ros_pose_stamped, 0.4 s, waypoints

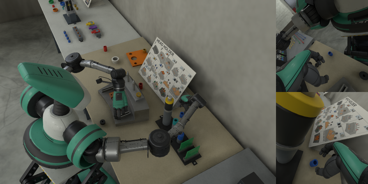R 677 -315 78, -1 0 -100, 58 82 0, 42, tips 15 18 125, 24 75 125, 7 75 125, -10 40 66, -21 39 59. L 344 -100 168, 0 0 -100, 69 73 0, 42, tips 15 -18 124, 24 -75 126, 6 -75 125, -10 -41 66, -22 -39 59. Base. Camera -130 -701 1168, 49 46 -74, 68 -73 -1
right_pose: {position: {x: 0.6770, y: -0.3148, z: 0.0781}, orientation: {x: -0.302, y: -0.953, z: 0.000, w: 0.004}}
right_gripper: {position: 0.0417}
right_thumb: {thumb_x: 0.0146, thumb_y: 0.0184, thumb_z: 0.1245}
right_index: {index_x: 0.0238, index_y: 0.0751, index_z: 0.1255}
right_middle: {middle_x: 0.0066, middle_y: 0.0752, middle_z: 0.1250}
right_ring: {ring_x: -0.0098, ring_y: 0.0399, ring_z: 0.0657}
right_little: {little_x: -0.0213, little_y: 0.0395, little_z: 0.0594}
left_pose: {position: {x: 0.3439, y: -0.0996, z: 0.1679}, orientation: {x: -0.369, y: -0.929, z: 0.001, w: 0.002}}
left_gripper: {position: 0.0419}
left_thumb: {thumb_x: 0.0152, thumb_y: -0.0182, thumb_z: 0.1243}
left_index: {index_x: 0.0242, index_y: -0.0748, index_z: 0.1257}
left_middle: {middle_x: 0.0063, middle_y: -0.0752, middle_z: 0.1248}
left_ring: {ring_x: -0.0099, ring_y: -0.0408, ring_z: 0.0657}
left_little: {little_x: -0.0216, little_y: -0.0392, little_z: 0.0591}
base: {forward: 0.0000, left: 0.0000, turn_left: 0.000}

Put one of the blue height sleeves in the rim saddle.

right_pose: {position: {x: 0.6773, y: -0.3154, z: 0.0657}, orientation: {x: -0.303, y: -0.953, z: 0.000, w: 0.003}}
right_gripper: {position: 0.0419}
right_thumb: {thumb_x: 0.0148, thumb_y: 0.0182, thumb_z: 0.1245}
right_ring: {ring_x: -0.0098, ring_y: 0.0398, ring_z: 0.0657}
right_little: {little_x: -0.0211, little_y: 0.0395, little_z: 0.0594}
left_pose: {position: {x: 0.2517, y: -0.1757, z: 0.1074}, orientation: {x: -0.596, y: -0.803, z: 0.002, w: 0.002}}
left_gripper: {position: 0.0420}
left_thumb: {thumb_x: 0.0158, thumb_y: -0.0178, thumb_z: 0.1243}
left_index: {index_x: 0.0242, index_y: -0.0748, index_z: 0.1258}
left_middle: {middle_x: 0.0063, middle_y: -0.0753, middle_z: 0.1248}
left_ring: {ring_x: -0.0099, ring_y: -0.0408, ring_z: 0.0655}
left_little: {little_x: -0.0211, little_y: -0.0390, little_z: 0.0585}
